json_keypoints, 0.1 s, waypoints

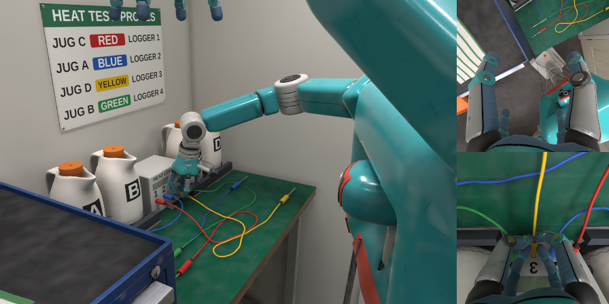R 547 -464 50, 19 -6 -98, 88 45 14, 11, tips 0 -8 122, 12 0 122, 0 17 123, -12 0 123. L 416 -37 543, 0 0 -100, 0 -100 0, 126, tips 0 73 123, 73 0 123, 0 -73 123, -73 0 123. Base. Camera 230 468 532, 18 -92 -34, -98 -19 0
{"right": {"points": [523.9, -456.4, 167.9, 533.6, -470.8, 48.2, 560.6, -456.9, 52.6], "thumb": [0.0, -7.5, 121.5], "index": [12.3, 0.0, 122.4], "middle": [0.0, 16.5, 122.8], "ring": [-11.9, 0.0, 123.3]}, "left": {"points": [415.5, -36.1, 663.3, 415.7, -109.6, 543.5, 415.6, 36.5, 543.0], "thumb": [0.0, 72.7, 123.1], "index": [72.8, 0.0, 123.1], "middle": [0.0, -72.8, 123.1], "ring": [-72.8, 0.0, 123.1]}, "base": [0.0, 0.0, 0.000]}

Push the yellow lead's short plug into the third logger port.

{"right": {"points": [544.0, -461.5, 169.7, 559.9, -473.4, 50.9, 577.4, -464.3, 54.0], "thumb": [0.0, 0.7, 116.5], "index": [-4.3, 0.0, 113.3], "middle": [0.0, -0.4, 114.4], "ring": [6.7, 0.0, 112.7]}, "left": {"points": [416.7, -36.5, 662.9, 416.7, -109.8, 543.0, 416.6, 36.3, 542.8]}, "base": [-0.6, 0.0, 0.000]}
